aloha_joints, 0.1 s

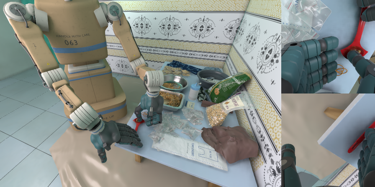R joints 63 -4 54 19 -81 -70, 698 55 -2, 8 37 -93, 0 93 37, 156, tips 0 -96 181, 43 93 183, 14 93 183, -14 93 183, -43 93 183. L joints 45 20 87 -159 110 -108, 618 262 30, -2 -3 -100, -51 -86 3, 24, tips 0 60 181, 43 10 166, 14 10 166, -14 10 166, -43 10 166. Torso joints 82. Camera 1057 17 575, -74 32 -59, 40 92 -1
[0.788, 0.349, 1.520, -2.769, 1.915, -1.883, 0.16, 0.000, 0.060, 0.181, 0.043, 0.010, 0.166, 0.014, 0.010, 0.166, -0.014, 0.010, 0.166, -0.043, 0.010, 0.166, 1.097, -0.065, 0.946, 0.325, -1.415, -1.228, 1.00, 0.000, -0.096, 0.181, 0.043, 0.093, 0.183, 0.014, 0.093, 0.183, -0.014, 0.093, 0.183, -0.043, 0.093, 0.183, 0.082]

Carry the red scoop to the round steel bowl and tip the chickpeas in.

[0.785, 0.340, 1.528, -2.780, 1.918, -1.883, 0.17, 0.000, 0.062, 0.180, 0.043, 0.010, 0.166, 0.014, 0.010, 0.166, -0.014, 0.010, 0.166, -0.043, 0.010, 0.166, 1.096, -0.073, 0.946, 0.296, -1.412, -1.223, 1.00, 0.000, -0.096, 0.181, 0.043, 0.085, 0.186, 0.014, 0.093, 0.184, -0.014, 0.093, 0.184, -0.043, 0.093, 0.184, 0.081]
